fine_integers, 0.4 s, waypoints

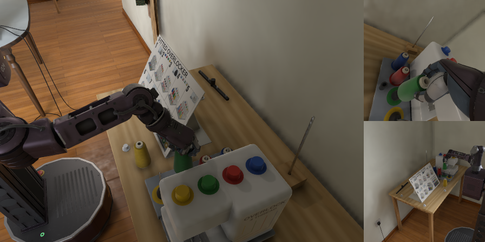R 544 -491 224, 1 0 -100, 81 -59 1, 35, tips 13 14 104, 20 63 106, 5 62 105, -8 36 47, -18 35 42. Base. Camera 389 -883 769, 26 65 -72, 92 -39 -2
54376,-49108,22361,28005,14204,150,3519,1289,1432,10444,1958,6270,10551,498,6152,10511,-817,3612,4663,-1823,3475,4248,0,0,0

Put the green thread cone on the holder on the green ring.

54388,-49190,15945,28055,14234,-1,2036,1388,3327,10048,1904,5176,10341,498,5381,10227,-823,3627,4635,-1766,3399,4314,27,-21,2
